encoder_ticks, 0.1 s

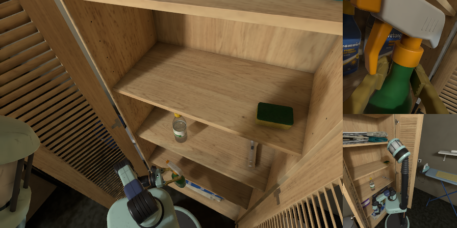R joints -18 103 86 -67 87 8, 236 -158 643, -9 -100 0, -100 9 0, 28. Torso joints 562. Camera -128 -125 1611, 61 -9 -78, -28 -95 -11
1838,3215,3027,1290,3036,2136,28,562

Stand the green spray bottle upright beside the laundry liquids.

1838,3205,3040,1289,3034,2140,0,541
